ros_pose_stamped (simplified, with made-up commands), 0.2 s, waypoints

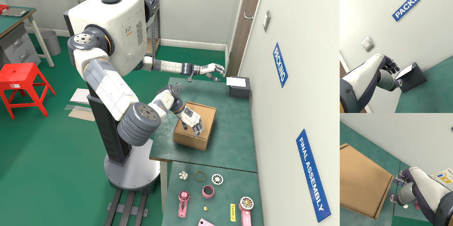R 434 -83 143, 4 0 -100, 100 7 4, 36, tips 15 21 124, 21 72 125, 4 72 125, -13 73 122, -28 75 109. L 457 412 92, 80 20 -57, -55 -14 -82, 26, tips 15 -27 125, 21 -67 125, 4 -67 125, -12 -68 122, -28 -70 109. Base. Camera 600 -735 965, -26 63 -73, 92 39 1
right_pose: {position: {x: 0.4344, y: -0.0832, z: 0.1427}, orientation: {x: 0.682, y: 0.731, z: 0.013, w: 0.013}}
right_gripper: {position: 0.0358}
right_thumb: {thumb_x: 0.0149, thumb_y: 0.0213, thumb_z: 0.1244}
right_index: {index_x: 0.0212, index_y: 0.0722, index_z: 0.1253}
right_middle: {middle_x: 0.0039, middle_y: 0.0721, middle_z: 0.1253}
right_ring: {ring_x: -0.0125, ring_y: 0.0729, ring_z: 0.1218}
right_little: {little_x: -0.0277, little_y: 0.0749, little_z: 0.1091}
left_pose: {position: {x: 0.4571, y: 0.4115, z: 0.0916}, orientation: {x: -0.698, y: 0.546, z: -0.286, w: 0.364}}
left_gripper: {position: 0.0256}
left_thumb: {thumb_x: 0.0151, thumb_y: -0.0267, thumb_z: 0.1246}
left_index: {index_x: 0.0212, index_y: -0.0671, index_z: 0.1254}
left_middle: {middle_x: 0.0039, middle_y: -0.0674, middle_z: 0.1252}
left_ring: {ring_x: -0.0124, ring_y: -0.0676, ring_z: 0.1218}
left_little: {little_x: -0.0278, little_y: -0.0698, little_z: 0.1094}
base: {forward: 0.0000, left: 0.0000, turn_left: 0.000}

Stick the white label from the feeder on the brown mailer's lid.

right_pose: {position: {x: 0.4344, y: -0.0830, z: 0.1428}, orientation: {x: 0.682, y: 0.731, z: 0.013, w: 0.013}}
right_gripper: {position: 0.0360}
right_thumb: {thumb_x: 0.0152, thumb_y: 0.0216, thumb_z: 0.1245}
right_index: {index_x: 0.0212, index_y: 0.0717, index_z: 0.1257}
right_middle: {middle_x: 0.0039, middle_y: 0.0716, middle_z: 0.1250}
right_ring: {ring_x: -0.0126, ring_y: 0.0728, ring_z: 0.1218}
right_little: {little_x: -0.0277, little_y: 0.0747, little_z: 0.1091}
left_pose: {position: {x: 0.4634, y: 0.4121, z: 0.0886}, orientation: {x: -0.698, y: 0.546, z: -0.286, w: 0.364}}
left_thumb: {thumb_x: 0.0152, thumb_y: -0.0264, thumb_z: 0.1247}
left_index: {index_x: 0.0215, index_y: -0.0669, index_z: 0.1255}
left_middle: {middle_x: 0.0039, middle_y: -0.0669, middle_z: 0.1258}
left_ring: {ring_x: -0.0124, ring_y: -0.0675, ring_z: 0.1219}
left_little: {little_x: -0.0276, little_y: -0.0698, little_z: 0.1095}
